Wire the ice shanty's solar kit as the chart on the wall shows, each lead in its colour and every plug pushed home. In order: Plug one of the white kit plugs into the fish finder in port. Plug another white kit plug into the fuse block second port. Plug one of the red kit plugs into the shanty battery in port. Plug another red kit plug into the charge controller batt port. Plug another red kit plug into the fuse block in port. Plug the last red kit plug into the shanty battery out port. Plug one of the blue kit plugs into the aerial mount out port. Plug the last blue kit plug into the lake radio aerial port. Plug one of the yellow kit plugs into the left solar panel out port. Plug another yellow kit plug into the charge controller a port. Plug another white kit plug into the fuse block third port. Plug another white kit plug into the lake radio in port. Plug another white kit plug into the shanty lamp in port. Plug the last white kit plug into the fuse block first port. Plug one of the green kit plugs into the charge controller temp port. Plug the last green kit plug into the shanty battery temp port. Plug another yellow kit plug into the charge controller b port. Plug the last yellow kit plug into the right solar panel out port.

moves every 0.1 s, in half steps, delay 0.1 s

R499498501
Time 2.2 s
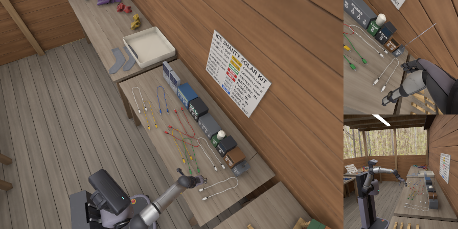C559 R541820321500600500595500532081t513490603i518589604m503590605r489590602e465771261

E490505
E466518
E433536
E401553
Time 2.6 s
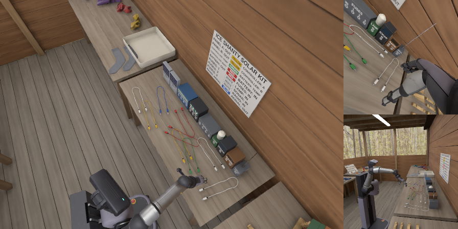C559 R541820321500600500595500532081t513490603i518589604m503590605r489590602e465771261

E380564
E376567
E389560
E418544
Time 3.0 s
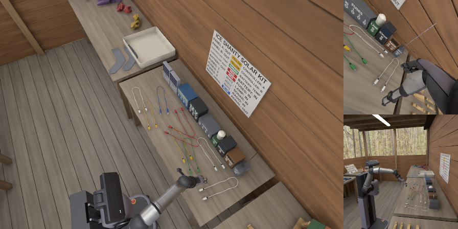C559 R541820321500600500595500532081t513490603i518589604m503590605r489590602e465771261

hold
hold
hold
hold
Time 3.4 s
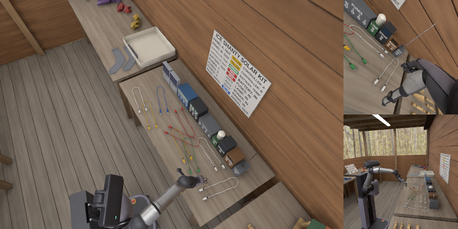C559 R541820321500600500595500532081t513490603i518589604m503590605r489590602e465771261

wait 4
R498492500e500492500
R498480500e500480500
R498466500e500466500
R498454500e500454500
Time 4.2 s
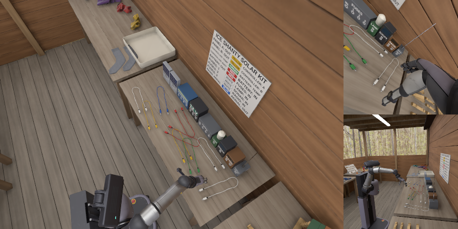C559 R541819321500600500595500532081t513490603i518589604m503590605r489590602e465770261

R498442502e500448500
R500432502e500444500
R500432502e500444500
R500436500e500444500
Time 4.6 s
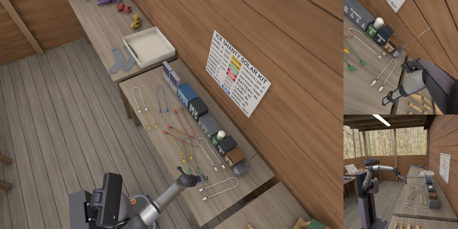C559 R541811321500600500595500532081t513490603i518589604m503590605r489590602e465762261

R498440500e500444500
R498444500e500444500
R498444502e500444500
R498444502e500444500
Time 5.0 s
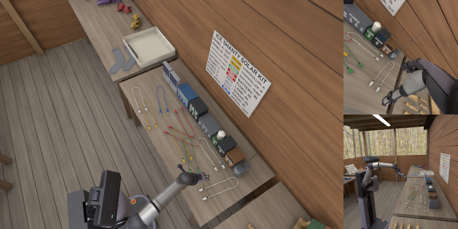C559 R541801320500600500595500532081t513490603i518589604m503590605r489590602e465753261

R498444502e500444500
R498444502e500444500
R498446500e500444500
R498444500e500444500
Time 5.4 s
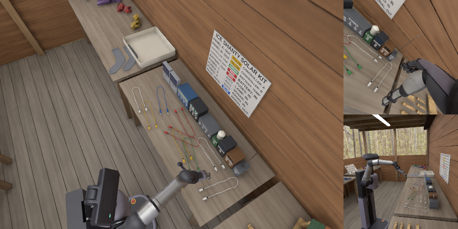C559 R541791321500600500595500532081t513490603i518589604m503590605r489590602e465742261

R500444500e500444500
R500442502e500444500
R498444502e500444500
R498442502e500444500
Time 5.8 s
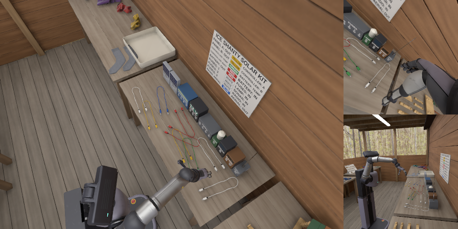C559 R541782320500600500595500532081t513490603i518589604m503590605r489590602e465733261

R498444500e500444500
R498444500e500444500
R498448500e500444500
R498456502e500444500
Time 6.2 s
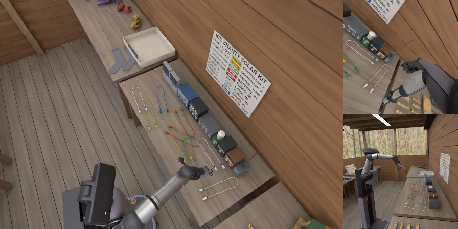C559 R541773320500600500595500532081t513490603i518589604m503590605r489590602e465724261

R498468502e500456500
hold
R500490500
hold
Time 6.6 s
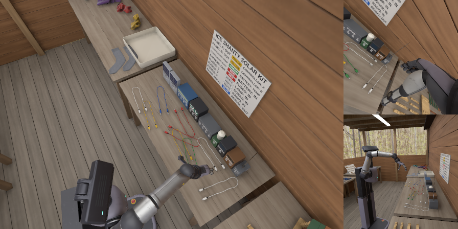C559 R541768321500600500595500532081t513490603i518589604m503590605r489590602e465719261

hold
hold
R498498502
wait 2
Ri499500500m500494500r500499500
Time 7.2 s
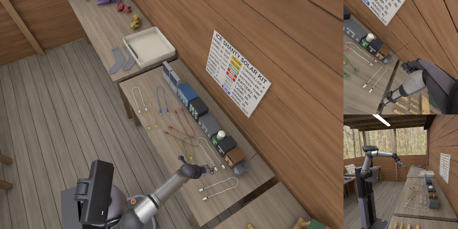C559 R541768320500600500595500532081t513490603i518589604m503590605r489590602e465719261

Ri497500500m500472495r500483501
Ri496500500m501453477r501456489
Ri496500500m502457464r502447464
Rm502476467r502464455
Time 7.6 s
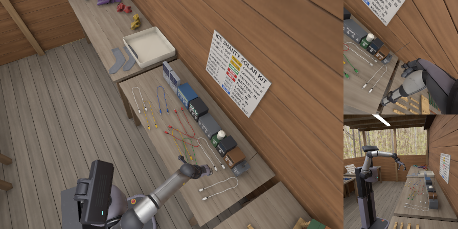C559 R541768321500600500595500532064t513490603i514589604m504544584r490546590e465719261

Rr501488466
Rm500498492
Rm500499495r500500495
Rm500500496
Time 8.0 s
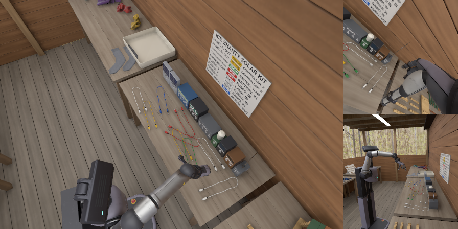C559 R541768321500600500595500532061t513489603i513589604m505536565r491534557e465719261

R498506504500498500500
R498522510502494502500
R496546522504486504500e512506508
R494574532508478506500e518510514
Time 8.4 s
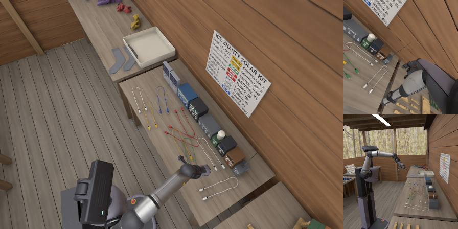C559 R541771322499600501594501535061t513489603i513589604m505537562r491533555e466719261

R491604540512472508500e526516520
R489628544516470508500e534522524
R487648540518470506500e540528527
R486662532518476500500e546532531
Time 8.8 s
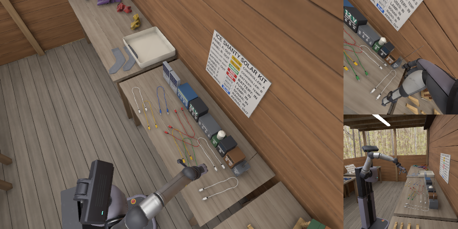C559 R540787328494600507588502547061t513489603i513589604m505537562r491533555e469721264

R486674514518484494500e548538531
R486680490512494488500
R487684460504504480500e550548535
R487682426490512474500e550552535
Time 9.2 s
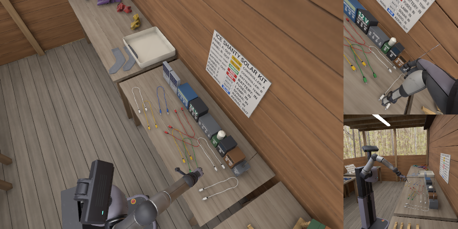C559 R538815330496599515583495555061t513489603i513589604m505537562r491533555e476727269

R483674390474520468500e548554535
R476660356458526465500e544556533
R466640330442526465500e540556533
R454614315430526467500e534556530
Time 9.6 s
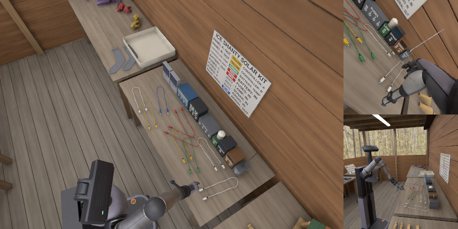C559 R536843312513599501587488547061t513489603i513589604m505537562r491533555e484736274

R446584311424522473500e528552530
R440556321422518477500e522548526
R442530339426514483500e518540522
R448514367434510487500e514534518
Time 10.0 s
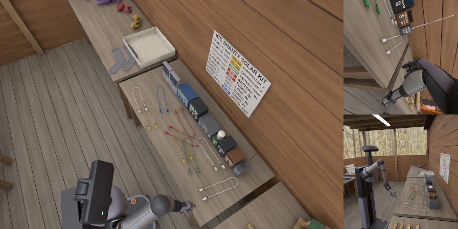C559 R527857278526586456591493540061t513489603i513589604m505537562r491533555e490746279

R459502401448506491500e510526516
R473498438464504496500e506518512
R484496468
hold
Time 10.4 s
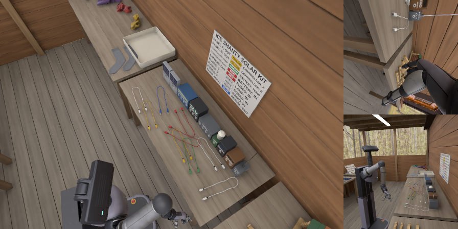C559 R522857265527573438592499539061t513489603i513589604m505537562r491533555e492749280

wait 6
R498498502
hold
R498498502
hold
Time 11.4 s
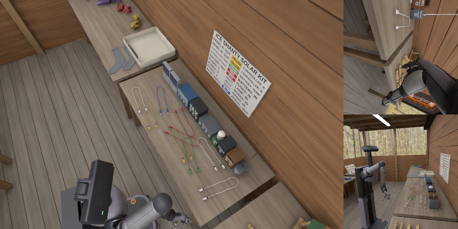C559 R521856264527572436592500538061t513489603i513589604m505537562r491533555e492749281

hold
B501502502
B505508507
B511517515
B517526524
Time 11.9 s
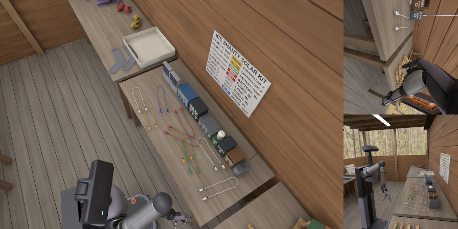C559 R522856268528572437592500540061t513489603i513589604m505537562r491533555e492749287

B522535531
B526542537
B530548542
B532552547
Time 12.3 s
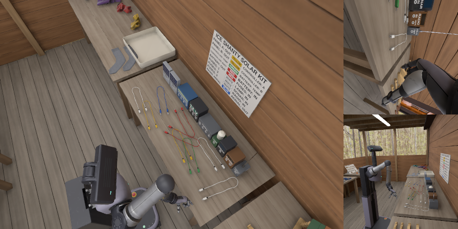C559 R526856293533572439588500547061t513489603i513589604m505537562r491533555e495749307

B533555549
B534557551
B534557551
R498498501 B533555549
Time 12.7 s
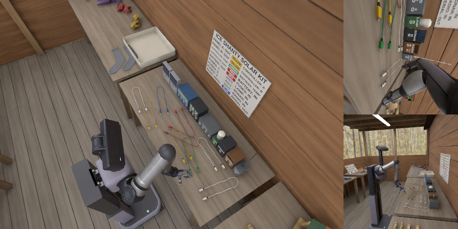C559 R529856337541572444580500560061t513489603i513589604m505537562r491533555e496749346

B532552546
B530548543
B526542538
B521534531
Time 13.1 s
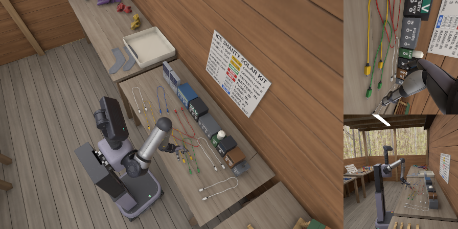C559 R525856380549572451571500570061t513489603i513589604m505537562r491533555e491749384

B516526523
B511517516
B506508508
hold
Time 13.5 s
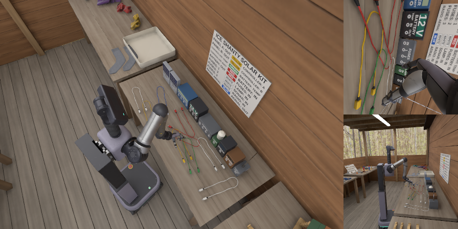C559 R519856404553572455565500576061t513489603i513589604m505537562r491533555e486749405

hold
hold
hold
hold
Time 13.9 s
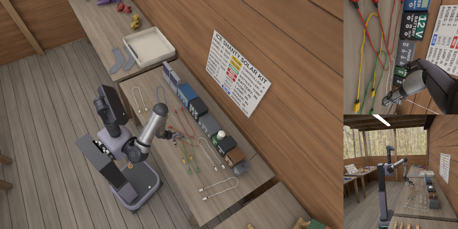C559 R520856403553572455565500576061t513489603i513589604m505537562r491533555e486749404

R538508484t500505501i500490501
R579516465t500512501i500484501
R617522448t500512501i500485501
R635526440t500512500i500487500
